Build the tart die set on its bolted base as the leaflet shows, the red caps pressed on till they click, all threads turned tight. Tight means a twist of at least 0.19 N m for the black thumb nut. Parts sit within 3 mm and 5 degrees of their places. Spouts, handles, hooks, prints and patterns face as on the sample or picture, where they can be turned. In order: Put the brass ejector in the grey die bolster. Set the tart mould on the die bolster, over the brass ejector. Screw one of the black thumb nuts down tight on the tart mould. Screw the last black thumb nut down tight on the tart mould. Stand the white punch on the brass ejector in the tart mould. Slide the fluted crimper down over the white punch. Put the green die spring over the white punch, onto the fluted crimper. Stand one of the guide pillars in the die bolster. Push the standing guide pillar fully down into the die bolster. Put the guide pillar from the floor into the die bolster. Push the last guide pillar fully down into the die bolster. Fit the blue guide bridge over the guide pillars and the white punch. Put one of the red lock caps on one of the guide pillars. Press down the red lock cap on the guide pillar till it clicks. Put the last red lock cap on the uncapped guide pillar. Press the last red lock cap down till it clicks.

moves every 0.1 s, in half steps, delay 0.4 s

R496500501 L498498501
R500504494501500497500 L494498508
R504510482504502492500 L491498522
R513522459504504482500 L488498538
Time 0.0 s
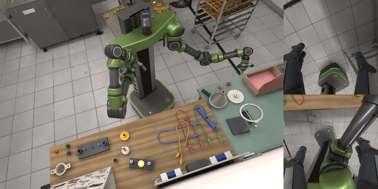C560 R467709411504600497406503465126t500425646i512574647m488574647e440721353 L698838489505600499482500402126t500575645i512426647m488426647e614800509

R523536433507508472500 L484498552
R528544410508512463500 L480498560
R530548397509518459500 L480498564
R529546388506522458500 L482498557
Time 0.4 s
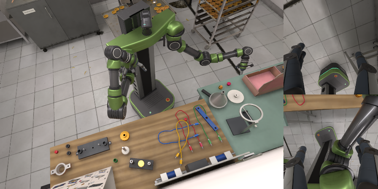C560 R467710410507600498406506465126t500425646i512574647m488574647e440723353 L697838491505600499482500402126t500575645i512426647m488426647e613800510

R525544383505528458500 L483498548
R519540377503532461500 L488498534
R513538373502534463500
R506538369502538470500
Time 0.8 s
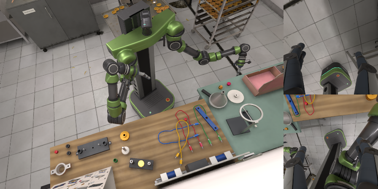C560 R473717395527596502407526473126t500425646i512574647m488574647e435743352 L695838501505600499482500402126t500575645i512426647m488426647e611802514

R500538367504540473500
R495538364503540478500
R492540365504540482500
R488542367504540488500
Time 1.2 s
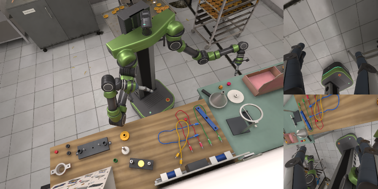C560 R477724375547588498412547490126t500425646i512574647m488574647e431765356 L693838506505600499482500402126t500575645i512426647m488426647e610804517

R484546368506542494500
R482548369508540497500
R481552371509540501500
R482556373512540504500
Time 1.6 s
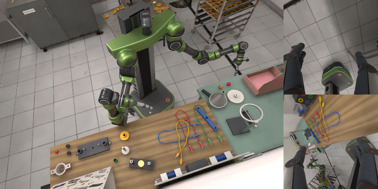C560 R477730352557582489419558510126t500425646i512574647m488574647e431780362 L693838506505600499482500402126t500575645i512426647m488426647e610804517

R482564373513538508500
R497500497500502500500
hold
hold
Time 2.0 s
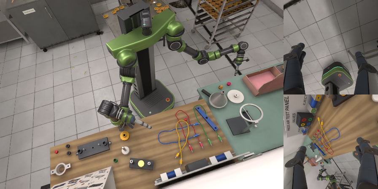C560 R474737331555581481424558530126t500425646i512574647m488574647e433786365 L693838506505600499482500402126t500575645i512426647m488426647e610804517

hold
hold
R498496501
R498488501
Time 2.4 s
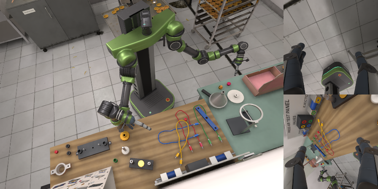C560 R474737331555581480424558530126t500425646i512574647m488574647e433786365 L693838506505600499482500402126t500575645i512426647m488426647e610804517

R498482501
R497478503 L498496501
hold
hold
hold
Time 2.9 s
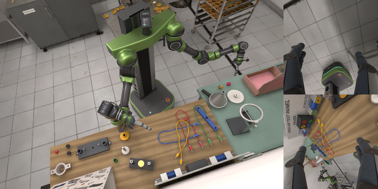C560 R474736330555581481424558530126t500425646i512574647m488574647e433786365 L693838506505600499482500402126t500575645i512426647m488426647e610804517

hold
hold
R498494501 L498494501
R499488503e502490499 L498488501e502488499
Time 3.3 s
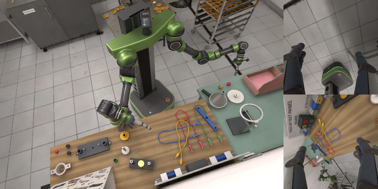C560 R474734331555581481424558530126t500425646i512574647m488574647e433784363 L693838506505600499482500402126t500575645i512426647m488426647e610804517

R499478503e502480499 L501478502e502478499
R499470503e503472501 L501470502e502466499
R496462501e503464501 L499462503e500460500
R498454501e503456501 L498452501e499452498
R498446501e502448499 L498444501e500446500
R498438501e501440497 L498436501e502442499
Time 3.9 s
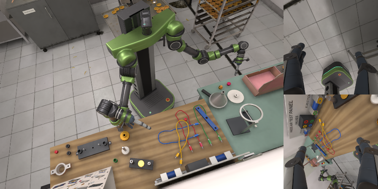C560 R474732331555581481424558530126t500425646i512574647m488574647e433782363 L693836506505600499482500402126t500575645i512426647m488426647e610802517

R498434501e501436496 L498432501e504442499
R497436503e501438496 L498434501e504442499
R497442503e501444497 L498440501e502444499
R499446503e502446499 L498446501e502446499
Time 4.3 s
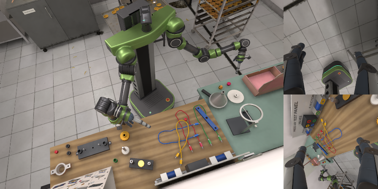C560 R474725331555581481424558530126t500425646i512574647m488574647e433775363 L693829506505600499482500402126t500575645i512426647m488426647e610795517

R498446501e502448499 L498446501e502446499
R498448501e503450501 L498450501e500446500
R498442501e502444499 L498444501e502444499
R499444503e502446499 L498444501e502444499
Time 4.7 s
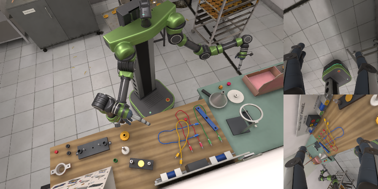C560 R474715331555581481424558530126t500425646i512574647m488574647e433764363 L693818506505600499482500402126t500575645i512426647m488426647e610785517

R499446503e502448499 L499444503e502446499
R499450503e503450501 L499448503e502448499
R498450501e503452501 L499450503e500448500
R496446501e502446499 L498446501e502446499
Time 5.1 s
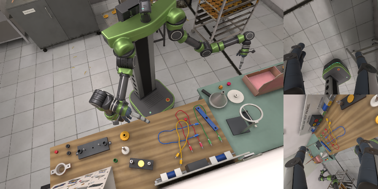C560 R474706331555581481424558530126t500425646i512574647m488574647e433755363 L693810506505600499482500402126t500575645i512426647m488426647e610777517

R496446501e502446499 L498444501e502446499
R496446501e502446499 L498444501e502446499
R499446503e502448499 L498446501e502446499
R499446503e503448501 L498448501e502446499
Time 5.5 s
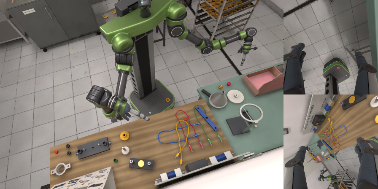C560 R474697331555581481424558530126t500425646i512574647m488574647e433747363 L693801506505600499482500402126t500575645i512426647m488426647e610768517

R499444503e502446499 L498444501e502444499
R498446501e502446499 L498444501e502444499
R496446501e503448501 L498444501e502444499
R496444501e502446499 L498444501e502444499
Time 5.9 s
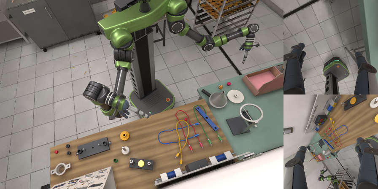C560 R474688331555581481424558530126t500425646i512574647m488574647e433738363 L693792506505600499482500402126t500575645i512426647m488426647e610759517

R496446501e503448501 L498446501e502444499
R499444503e502446499 L499444503e502444499
R499444503e504446499 L499444503e502444499
R499446503e504448501 L499446503e502446499
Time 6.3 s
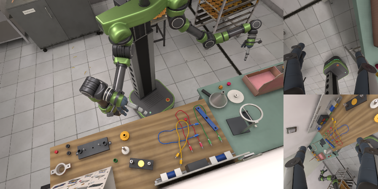C560 R474679331555581481424558530126t500425646i512574647m488574647e433729363 L693783506505600499482500402126t500575645i512426647m488426647e610750517

R498446501e503448501 L498446501e502446499
R498448501e503448501 L498446501e501446497
R496444501e502446499 L498444501e502444499
R497444503e502446499 L498442501e502444499
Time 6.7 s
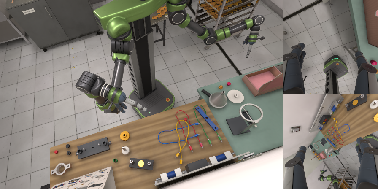C560 R474670331555581481424558530126t500425646i512574647m488574647e433720363 L693774506505600499482500402126t500575645i512426647m488426647e610741517

R497444503e502446499 L498444501e502444499
R499446503e503448501 L498446501e502444499
R498446501e504446501 L498444501e502444499
R498446501e503446501 L498444501e502444499
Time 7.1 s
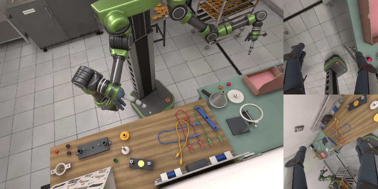C560 R474661331555581481424558530126t500425646i512574647m488574647e433711363 L693765506505600499482500402126t500575645i512426647m488426647e610732517

R496446501e503448501 L499444503e502444499
R497450503e503450501 L499450503e500446500
R497456503e504458505 L499456503e499448498
R499466503e504466505 L498466501e499458498
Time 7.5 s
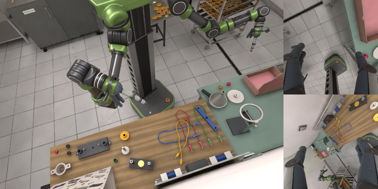C560 R474652331555581481424558530126t500425646i512574647m488574647e433702363 L693756506505600499482500402126t500575645i512426647m488426647e610723517

R498474501e503474503 L498474501e499468498
R498484501 L498482501
L498490501
hold
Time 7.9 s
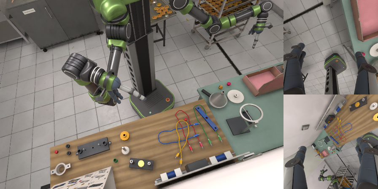C560 R474644331555581481424558530126t500425646i512574647m488574647e433693363 L693747506505600499482500402126t500575645i512426647m488426647e610714517

hold
hold
B505494500
B515483500
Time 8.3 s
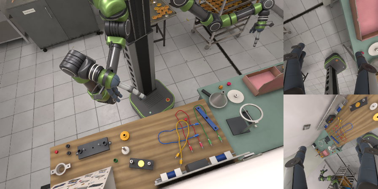C560 R474641331555581481424558530126t500425646i512574647m488574647e433690364 L693744506505600499482500402126t500575645i512426647m488426647e610710517

B525470500
B531462499
B533460499
B531464499
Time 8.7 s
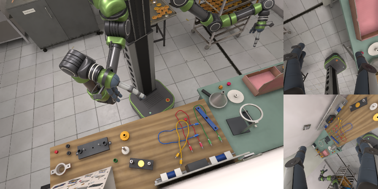C560 R474640330555581480424558530126t500425646i512574647m488574647e433690363 L693745505505600499482500402126t500575645i512426647m488426647e610710516

B523473499
B511486500
hold
hold
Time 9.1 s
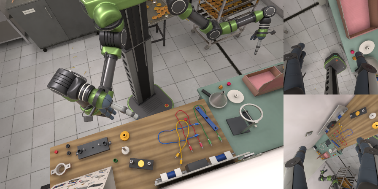C560 R468641307555581481425558531126t500425646i512574647m488574647e428690345 L687744483505600500482501402126t500575645i512426647m488426647e605710498

hold
hold
hold
hold
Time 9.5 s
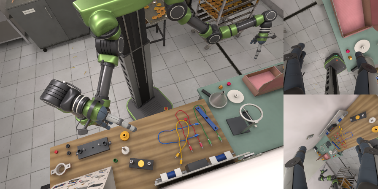C560 R466641302555581481425558530126t500425646i512574647m488574647e425690335 L686744477505600499482500402126t500575645i512426647m488426647e603710489

hold
hold
hold
hold
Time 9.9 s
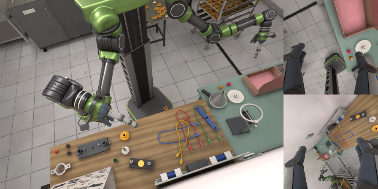C560 R467641303555581480424558531126t500425646i512574647m488574647e426690336 L686744478505600499482500402126t500575645i512426647m488426647e603710489

hold
hold
L497498499
hold
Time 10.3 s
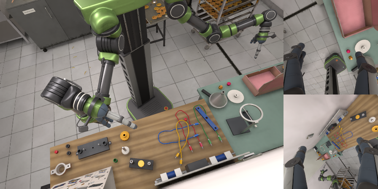C560 R466640303555581480425558530126t500425646i512574647m488574647e425690335 L686744478505600499482500402126t500575645i512426647m488426647e603710489

hold
hold
hold
hold
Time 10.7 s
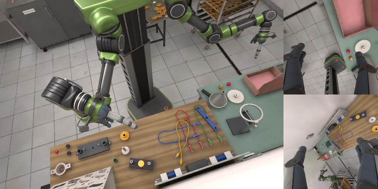C560 R467641302555581480424558531126t500425646i512574647m488574647e426690336 L686744477505600499482500402126t500575645i512426647m488426647e603710489

hold
hold
hold
R495514504t500501500i500499500m500499500
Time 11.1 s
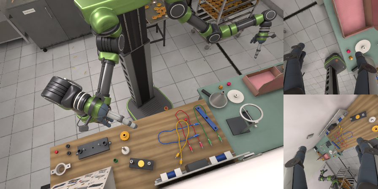C560 R467640303555581480425558530126t500425646i512574647m488574647e426690336 L686744478505600499482500402126t500575645i512426647m488426647e603710489

R494534506500502500500t500510500i500490500m500490500
R493568509501504504500t500512500i500488500m500488500
R493598509503508508500t500511499i500489499m500489499
R493622509504512511500t500510499i500490499m500490499
